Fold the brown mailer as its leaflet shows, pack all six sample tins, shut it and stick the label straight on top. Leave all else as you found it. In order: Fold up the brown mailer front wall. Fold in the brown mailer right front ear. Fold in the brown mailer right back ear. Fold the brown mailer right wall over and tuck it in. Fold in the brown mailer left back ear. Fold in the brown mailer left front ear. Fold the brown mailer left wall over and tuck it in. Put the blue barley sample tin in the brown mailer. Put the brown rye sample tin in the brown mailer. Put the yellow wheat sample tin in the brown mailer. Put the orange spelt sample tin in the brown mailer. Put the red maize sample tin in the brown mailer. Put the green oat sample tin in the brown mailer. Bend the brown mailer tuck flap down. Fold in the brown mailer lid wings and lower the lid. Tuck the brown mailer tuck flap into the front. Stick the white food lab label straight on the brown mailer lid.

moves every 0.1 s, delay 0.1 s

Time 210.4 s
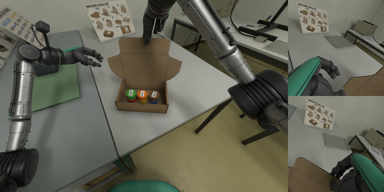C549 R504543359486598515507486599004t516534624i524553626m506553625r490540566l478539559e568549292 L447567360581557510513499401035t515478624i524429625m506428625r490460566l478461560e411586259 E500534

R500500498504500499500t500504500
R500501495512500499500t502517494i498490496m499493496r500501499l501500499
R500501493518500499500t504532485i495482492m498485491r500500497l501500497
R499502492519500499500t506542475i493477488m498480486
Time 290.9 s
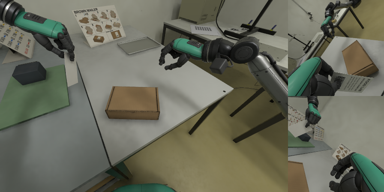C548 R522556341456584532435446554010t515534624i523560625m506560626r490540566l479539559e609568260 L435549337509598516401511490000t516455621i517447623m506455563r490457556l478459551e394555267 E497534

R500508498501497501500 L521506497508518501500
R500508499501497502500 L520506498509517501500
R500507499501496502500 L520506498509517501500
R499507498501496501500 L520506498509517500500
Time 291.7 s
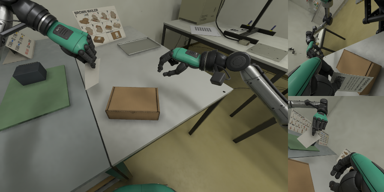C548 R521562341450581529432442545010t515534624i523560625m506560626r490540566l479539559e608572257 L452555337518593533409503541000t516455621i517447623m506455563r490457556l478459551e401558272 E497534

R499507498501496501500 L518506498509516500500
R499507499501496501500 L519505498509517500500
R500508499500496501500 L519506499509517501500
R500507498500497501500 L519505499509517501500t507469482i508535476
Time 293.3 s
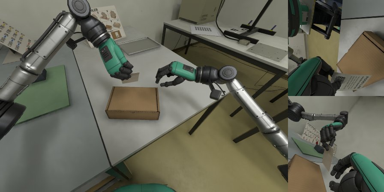C548 R520575338438576522429434527010t515534624i523560625m506560626r490540566l479539559e603581253 L486564336554573542483461590000t516455622i517447623m506455563r490457556l478459551e413554282 E497534

R499507498501496501500 L512521500506511500500
R500506499501497501500 L507521500504507500500
L503511499
hold
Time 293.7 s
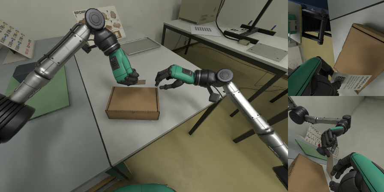C548 R519578337436574520429433522010t515534624i523560625m506560626r490540566l479539559e601583253 L491571336561570538499453588000t516455622i517447623m506455563r490457556l478459551e416556282 E497534

hold
hold
R489502504 L499503500500501501500
R479505507 L499506500500501502500
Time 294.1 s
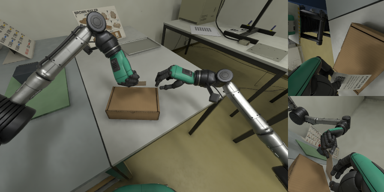C548 R519578337436574520429433522010t515534624i523560625m506560626r490540566l479539559e601583253 L492572336561569538499452588000t516455622i517447623m506455563r490457556l478459551e416557282 E497534

R474507509 L500508500500502502500
R475507508 L500508500500502502500
R475506508 L500508499500502502500
R475505508 L500508498500502502500
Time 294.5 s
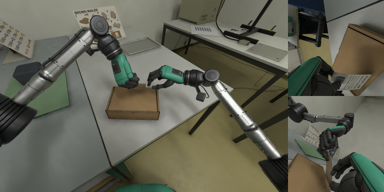C548 R510581341436574519429433522010t515534624i523560625m506560626r490540566l479539559e595585258 L491575336560571537503452588000t516455622i517447623m506455563r490457556l478459551e417557282 E497534

R475506507i501504502 L501508495502502501500
R475507505i502509504 L502508492504501500500
R479509503i503511504 L502508490505500499500
R485508503 L501508490505500499500
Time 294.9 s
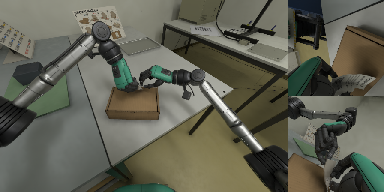C548 R500583344436574519429433523009t515534624i523557625m506560626r490540566l479539559e588586262 L491579334559571537506450586000t517456622i517447623m506455563r490457556l478459551e415559281 E497534

R491507503i501505501 L501509489505501499500
R493506503i501506501 L501511489505501499500
R494506503e498500503 L501512489505501499500
R494506501i499500500 L499511491505500500500i509536475
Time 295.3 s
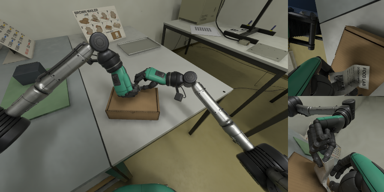C548 R496587346436574519429433522011t515534624i525561626m506560626r490540566l479539559e585587264 L491583331560568542506444582000t518456622i517447624m506455563r490457556l478459551e411562277 E497534

R495506501i499497499 L500511492505501500500
R495506501i499496499 L500511493505501499500
L500507495504500499500t504469481
R499501500
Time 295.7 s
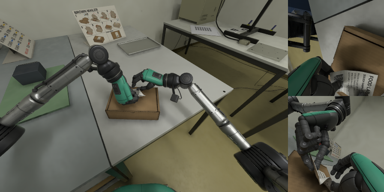C548 R493589346436574520429433523011t515534624i524560626m506560626r490540566l479539559e584587264 L491587328561564547506437578000t518456622i517447624m506455563r490457556l478459551e407565273 E497534

L500499500500500500500
hold
hold
hold
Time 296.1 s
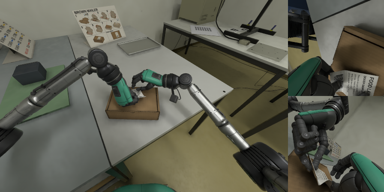C548 R493590346436574520429433523011t515534624i524559625m506560626r490540566l479539559e583587264 L491588327561563548505436577000t518456622i517447624m506455563r490457556l478459551e407566272 E497534

R503494500
R508489499
R516483497
R524481494 L500499500
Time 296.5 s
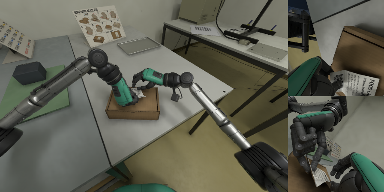C548 R494587346436574520429433523011t515534624i524559625m506560626r490540566l479539559e585587264 L491588327561563548505436577000t518456622i517447624m506455563r490457556l478459551e407566272 E497534

R531478491 L500492504496500501500t503469482
R534480489 L500485508493500501500
R523487493 L501481511492500501500
R509495497 L501482513492499501500
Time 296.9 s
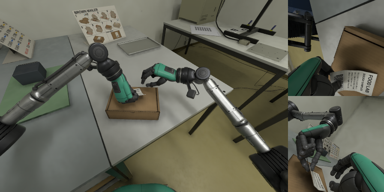C548 R506579343436574520429433523011t515534624i524559625m506560626r490540566l479539559e593584261 L491585329560566545506440580000t518456622i517447624m506455563r490457556l478459551e409564275 E497534

L501484514492499500500
L500485514493500500500e513485513
L500483511495500501500
R500500500 L500482507
